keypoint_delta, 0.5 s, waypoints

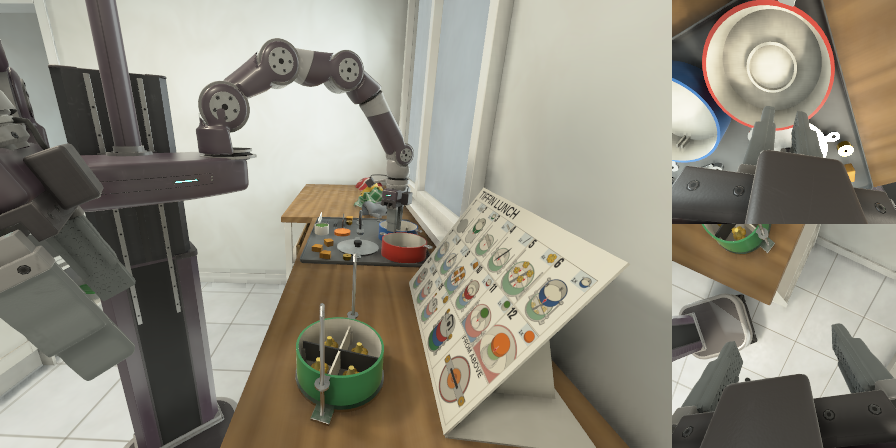R -173 133 197, 31 93 20, 54 0 -84, 94. L 186 288 896, 0 100 1, -63 1 -78, 21. Base. Camera 1250, 0 30 95, 100 -1 0

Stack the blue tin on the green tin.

R500496509500502499500501499 L500502508500499498500500498 B433555500
